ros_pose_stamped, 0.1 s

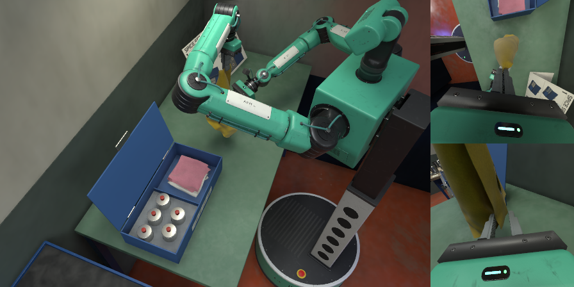R 552 93 1035, 24 93 -28, 97 -25 0, 28. L 529 134 1286, -7 6 -100, 100 1 -7, 2. Base. Camera -140 946 2135, 42 -46 -78, -75 -66 -1
right_pose: {position: {x: 0.5518, y: 0.0931, z: 1.0349}, orientation: {x: -0.634, y: -0.490, z: -0.473, w: 0.367}}
right_gripper: {position: 0.0279}
left_pose: {position: {x: 0.5288, y: 0.1338, z: 1.2856}, orientation: {x: -0.704, y: -0.709, z: 0.006, w: 0.047}}
left_gripper: {position: 0.0021}
base: {forward: 0.0000, left: 0.0000, turn_left: 0.000}

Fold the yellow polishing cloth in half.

right_pose: {position: {x: 0.5521, y: 0.0928, z: 1.0348}, orientation: {x: -0.633, y: -0.490, z: -0.473, w: 0.368}}
right_gripper: {position: 0.0189}
left_pose: {position: {x: 0.5289, y: 0.1337, z: 1.2856}, orientation: {x: -0.703, y: -0.709, z: 0.006, w: 0.047}}
left_gripper: {position: 0.0000}
